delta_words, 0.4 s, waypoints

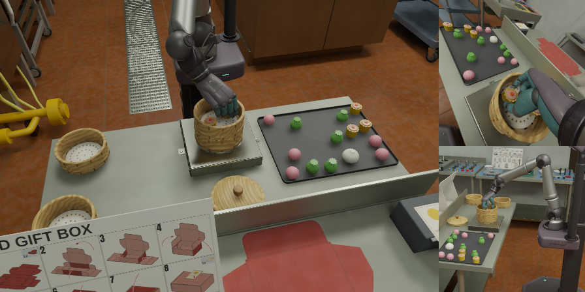R 22 650 765, 16 97 18, 73 1 -68, 17, tips 15 24 124, 15 68 125, 7 44 68, -10 42 60, -22 40 54. Base. Camera 775, 0 72 69, 100 0 0

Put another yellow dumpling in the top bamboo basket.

R right 1 down 1 open 2t500498500i500502500m500500501r500499501l501500501 B500500500
